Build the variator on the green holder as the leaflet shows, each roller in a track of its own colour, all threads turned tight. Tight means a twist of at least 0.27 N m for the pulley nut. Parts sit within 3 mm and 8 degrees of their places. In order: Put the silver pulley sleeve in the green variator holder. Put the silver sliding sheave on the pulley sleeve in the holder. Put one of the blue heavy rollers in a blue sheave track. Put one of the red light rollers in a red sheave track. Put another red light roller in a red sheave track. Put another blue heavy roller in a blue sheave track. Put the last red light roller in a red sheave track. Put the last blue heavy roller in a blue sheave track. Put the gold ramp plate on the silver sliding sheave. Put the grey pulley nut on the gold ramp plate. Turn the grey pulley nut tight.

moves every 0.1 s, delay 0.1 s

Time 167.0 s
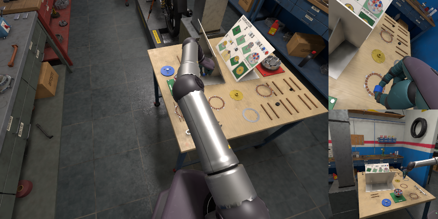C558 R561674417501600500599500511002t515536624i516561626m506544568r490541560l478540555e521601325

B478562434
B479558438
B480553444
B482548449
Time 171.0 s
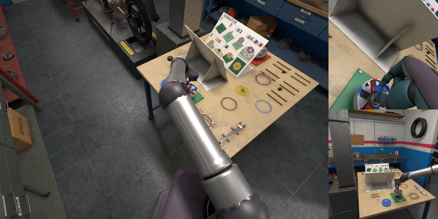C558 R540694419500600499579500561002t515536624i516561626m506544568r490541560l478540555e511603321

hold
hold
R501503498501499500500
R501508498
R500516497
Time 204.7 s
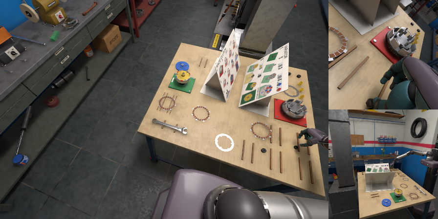C558 R691712326499600500519500598017t515524624i515569625m507543574r490540566l479539559e635621240

hold
hold
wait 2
R498504499
R498509499500501500500
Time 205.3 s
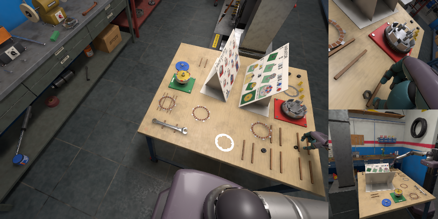C558 R694713323500600500518500598017t515524624i515569625m507543574r490540566l479539559e634624240

R498518500
R498524500500502500500e498520505
R498528500
R497527500t500505500i499496500
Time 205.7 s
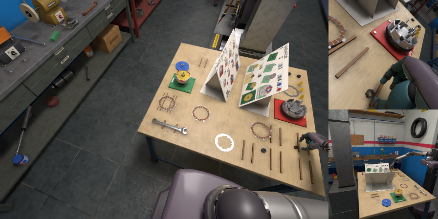C558 R694716323500600500519500598017t515524624i515569625m507543574r490540566l479539559e634627241

R498521499
R498514499t500505500i500496500
R499507499t500505500i500495500
Rt500504500
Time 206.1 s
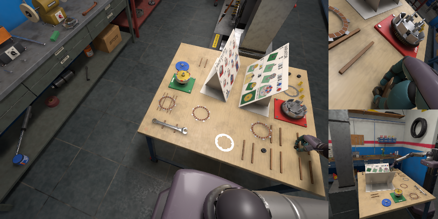C558 R693725323500600500520500598011t515529624i515566625m507543574r490540566l479539559e633633242

Rt500502500
Rt501504499i501496499r500500499
Rt501508497i502492497m500500498r500500497l500500498
Rt501512496i502489496m500500497l501500497
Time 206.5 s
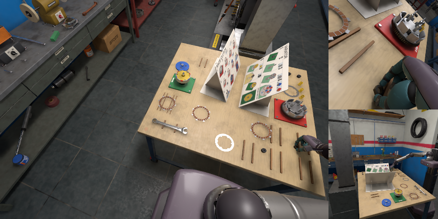C558 R694726323500600500520500598008t515531625i515564626m507543574r490540566l479539559e633634243

Rt500511497m500500497r500500497
Rm500500497r500500497l501501498
Rm500500497r500500497l501500498
R499498500m500500497r500500497l500500498
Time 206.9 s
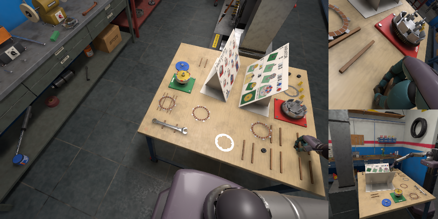C558 R694726323500600500520500598006t515533624i516562625m507544570r490540562l479540556e633634243

R498494500
R496486500m500500497r500501497l500500498
R492477500501498500500
R482470500501495500500t501510497m500500497r500501498l500501498
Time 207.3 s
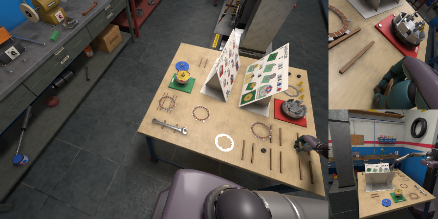C558 R693725323500600500520500598006t515532624i516562625m507544567r490540559l479540554e633633242

R468467501500491500500
R452467503500486500500m500501498r500501498
R438470505500483500500e499467474
R428474506500481500500r500501499l500501499e499472475
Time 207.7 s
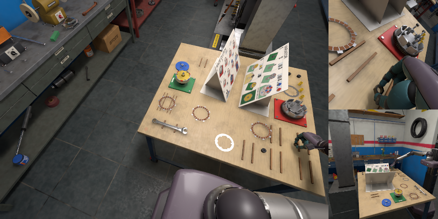C558 R686716324500600500512500599006t516533624i516562625m507544564r490541557l478541552e634623237

R422477506500480500500
R420480506500479500500
R418484506500479501500
R418487506500480501500
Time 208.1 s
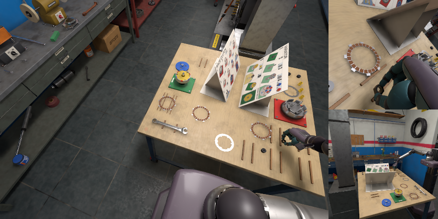C558 R663708326501600500491500600006t516533624i516562625m507545563r490542556l478542551e634614230

R418490506500480501500
R423492505500481501500
R431495505500482501500
R447496503500486500500
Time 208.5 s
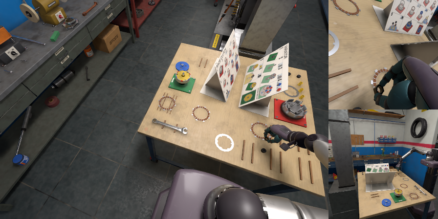C558 R639705328500600500470500595006t516533624i516562625m507545563r490542556l478542551e633608229

R462498502500490500500e500497504
R478499501
R488499500
hold
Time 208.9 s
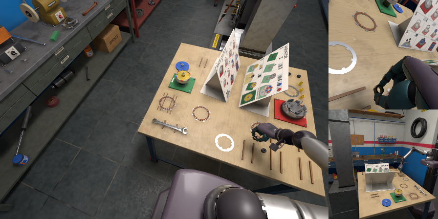C558 R625704329501600500458500591006t516533624i516562625m507545563r490542556l478542551e633605231

hold
hold
hold
B500502499
B498505497
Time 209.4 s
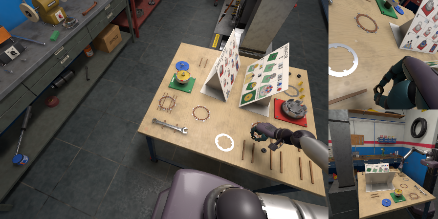C558 R624704329500600500458500591006t516533624i516562625m507545563r490542556l478542551e633605231

B497511494
B495517490
B493523486
B491529482
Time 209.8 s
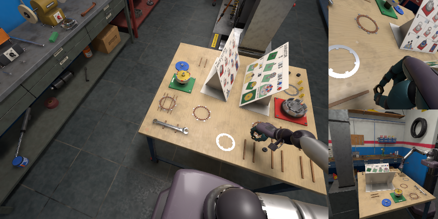C558 R623704329500600500458500591006t516533624i516562625m507545563r490542556l478542551e633605231

B490535479
B489540476
B488544474
B487549471
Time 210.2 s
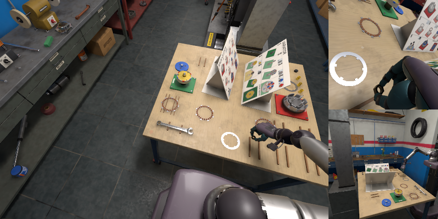C558 R623704329500600500458500591006t516533624i516562625m507545563r490542556l478542551e633605231

B486553468
B484557465
B483561463
B483565461
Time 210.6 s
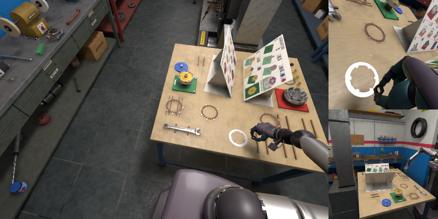C558 R623704329500600500458500591006t516533624i516562625m507545563r490542556l478542551e633605231

B483568460
B482570458
B481571457
B481572456
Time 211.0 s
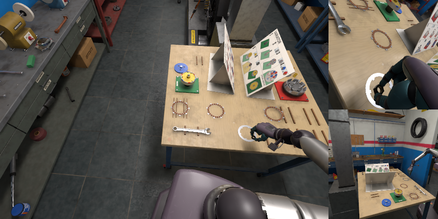C558 R623704329500600500458500591006t516533624i516562625m507545563r490542556l478542551e633605231

B481573456
B481574456
B481574456
B481574456
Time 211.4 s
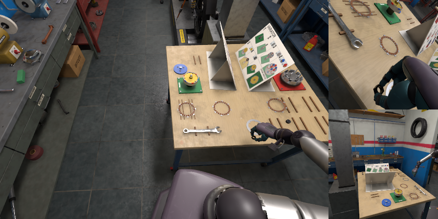C558 R624704329500600500458500591006t516533624i516562625m507545563r490542556l478542551e633605232

B481573456
B481571457
B482568459
B482566461
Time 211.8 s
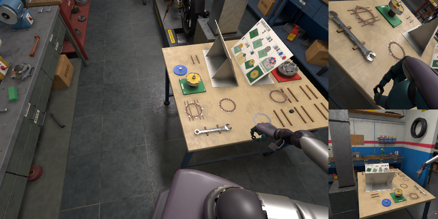C558 R624703329500600500458500591006t516533624i516562625m507545563r490542556l478542551e634605231

B483563462
B484560464
B485556466
B486551469
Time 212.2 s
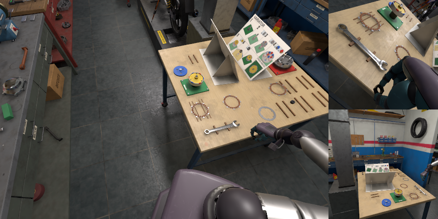C558 R624703329500600500458500591006t516533624i516562625m507545563r490542556l478542551e634605231

B487547472
B488542475
B490537477
B491532480
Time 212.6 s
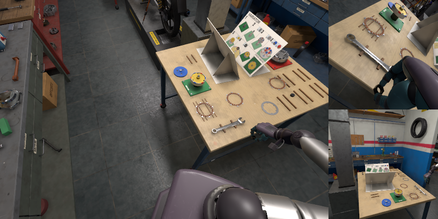C558 R624703329500600500458500591006t516533624i516562625m507545563r490542556l478542551e634605231

B492526484
B494520488
B496514491
B498509495
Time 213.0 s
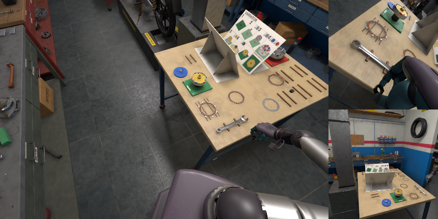C558 R624703329500600500458500591006t516533624i516562625m507545563r490542556l478542551e634605231

hold
hold
hold
hold
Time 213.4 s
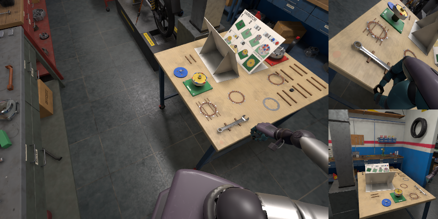C558 R624704329500600500458500591006t516533624i516562625m507545563r490542556l478542551e634605231

hold
hold
B502504497
B506512489
B512523478
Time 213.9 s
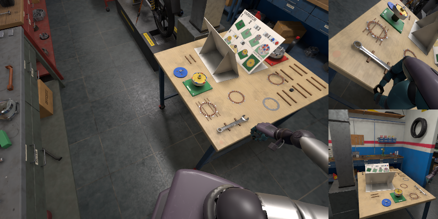C558 R623704330500600500458500591006t516533624i516562625m507545563r490542556l478542551e633605232

B518534468
B524543460
B528550453
B531555448
